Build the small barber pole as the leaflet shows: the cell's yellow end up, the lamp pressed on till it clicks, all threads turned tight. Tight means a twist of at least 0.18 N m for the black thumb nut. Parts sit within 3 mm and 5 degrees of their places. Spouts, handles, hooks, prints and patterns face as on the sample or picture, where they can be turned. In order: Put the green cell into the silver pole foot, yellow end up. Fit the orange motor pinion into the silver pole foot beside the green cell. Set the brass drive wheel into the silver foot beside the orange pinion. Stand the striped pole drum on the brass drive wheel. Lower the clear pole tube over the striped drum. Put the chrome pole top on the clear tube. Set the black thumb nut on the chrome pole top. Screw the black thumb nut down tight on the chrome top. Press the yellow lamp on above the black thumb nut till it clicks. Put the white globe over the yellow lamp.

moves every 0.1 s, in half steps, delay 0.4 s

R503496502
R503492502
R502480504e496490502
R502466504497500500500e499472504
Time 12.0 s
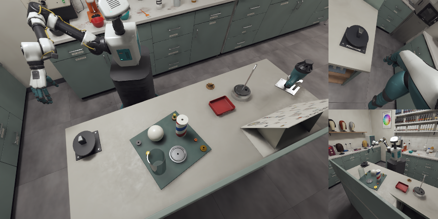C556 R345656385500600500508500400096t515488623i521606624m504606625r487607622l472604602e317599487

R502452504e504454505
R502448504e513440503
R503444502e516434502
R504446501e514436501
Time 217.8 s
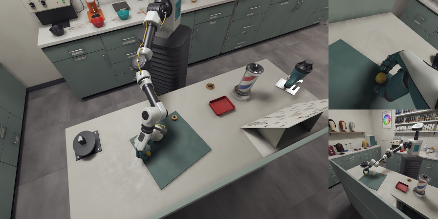C556 R474700317518597483431500428037t515521624i524573625m506573626r490540566l478539560e465642424

Rt500504500i500496500m500495500
Rt500503500i500496500m500496500
Rt500503500i500496500m500496500
R501496506t500503500i500496500m500495500
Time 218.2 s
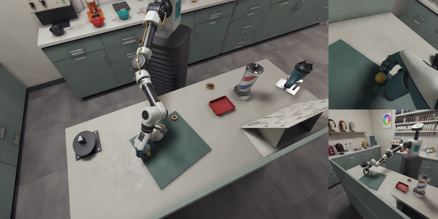C556 R474699317518597483431500428032t515523624i524570625m506570625r490540566l478539560e465642424

Rt500503500i500496500m500495500
Rt500503500i500496500m500495500
Rt500499500i500496500m501500500
Rt500501500i500499500m500499500
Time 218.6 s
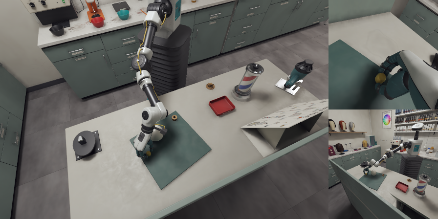C556 R473700317517597483430500428023t515527624i524566625m506564625r490540566l478539560e466643424

Rt500508498i499498499m500497498r500500499l501500499
Rt501514496i499496498m499494497r500500497l501500497
Rt501513497
Ri499495498r500500497l501500497
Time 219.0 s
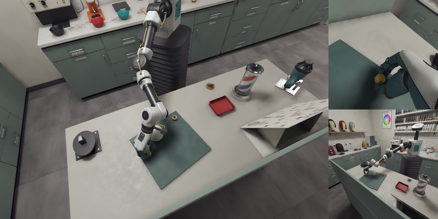C556 R474700317518597483430500428019t515527624i524562625m507561626r490540566l478539560e466643424

Rm500494498r500500497l501500497
Ri499494499r500500497
Rr500500497l500500498
Rt500512497r500500497l500500498
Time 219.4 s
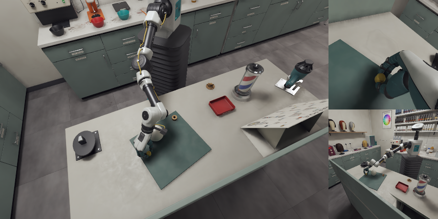C556 R473700317518597483430500428016t515530624i524562625m506560625r490540563l479539557e466643424

Ri499493498l500500498
R503482505r500501498l500501498
R507458506500498502500t501513496m500493498
R530438503500494502500l500501499
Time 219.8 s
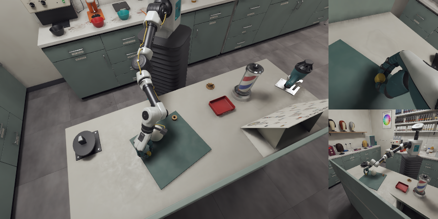C556 R474700317518597483430500428016t515530624i523562625m506560625r490540560l479539554e466643424

R565430504502490500500t501514496m500493497r499501499l500501499
R599432508502486500500
R624434514502480500500r500501499l500501499
R632436522500478500500t501515496i499492498r500502499
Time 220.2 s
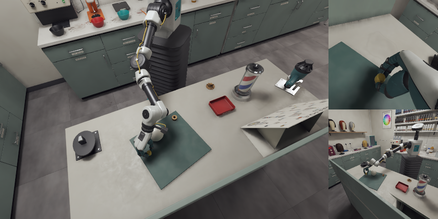C556 R475695317517597483431499428016t515530624i523562625m506560625r490541557l479540552e464641424

R633438531500476500500t501515495i499492497
R629438538500476500500t501516495m499492496
R627438544500476500500
R625438552500476500500
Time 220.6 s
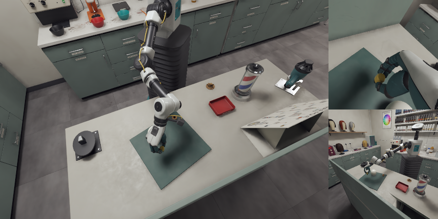C556 R495682318518597486439500420016t515530624i523562625m507560625r490542556l478541551e470640422

R621438559500476500500
R618438566500476500500
R612438571500476500500
R609438576500476498500
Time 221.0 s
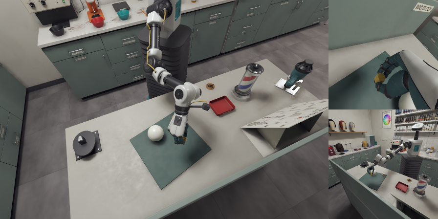C556 R521670325520597489453500412016t515530624i524562625m506560625r490543556l478542551e482644422

R606438580500478498500
R603438583500478498500
R602438589500478500500
R599438592500476500500
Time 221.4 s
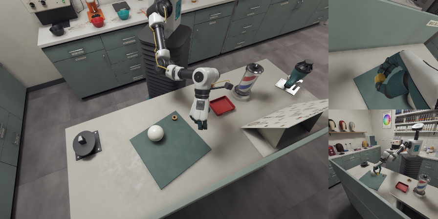C556 R546658339521597493469500405016t515530624i524562625m506560625r490543556l478542551e497647424

R596440596500476500500
R593442597502478499500
R592444601502478499500
R590446603500478498500
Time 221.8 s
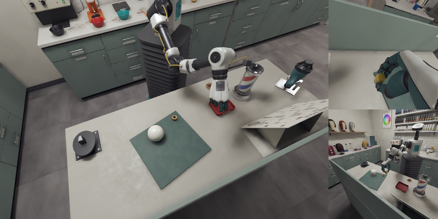C556 R567647356522597496484500401016t515530624i524562625m506560625r490543556l478542551e514648429

R591450607500478500500
R592454611500476500500
R590460611500476500500m500493497
R588466610500476498500
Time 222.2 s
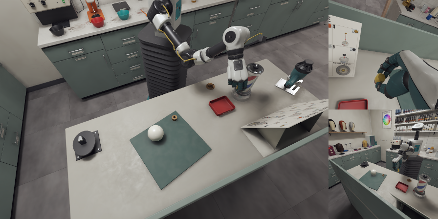C556 R586636375523597500500500400016t515530624i524562625m506560625r490543556l478542551e533646439

R592476613500474498500
R585494606500470500500
R577516595500468500500
R557534570500472500500
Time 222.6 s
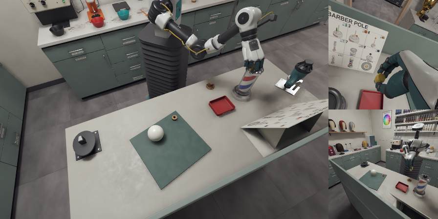C556 R605627397523597504516500401016t515530624i524562625m506560625r490543556l478542551e549641454

R532548539500478498500
R513542515502486499500
R501520504
R499502504500498500500
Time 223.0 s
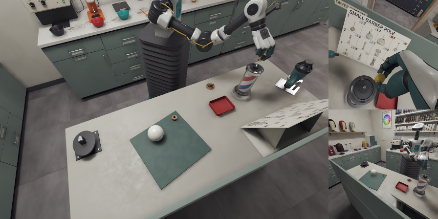C556 R621628417522597508536500407016t515530624i524562625m506560625r490543556l478542551e559638469

hold
hold
hold
R498496501
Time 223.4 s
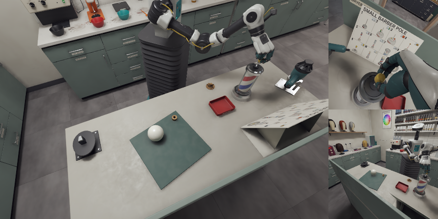C556 R624635420521597511543501410016t515530624i524562625m506560625r490543556l478542551e558643472

R496496499
R497498497
hold
hold
hold
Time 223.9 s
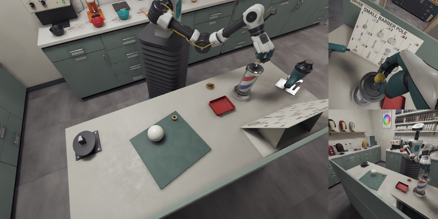C556 R624635421521597511544501410016t515530624i524562625m506560625r490543556l478542551e558643472

R498498508500500502500
R495498511497500503500
hold
hold
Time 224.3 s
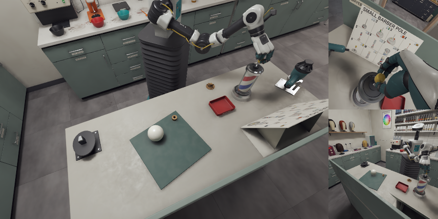C556 R624635420521597511544501410016t515530624i524562625m506560625r490543556l478542551e557643472

hold
R500498502
R500502502
R500504502
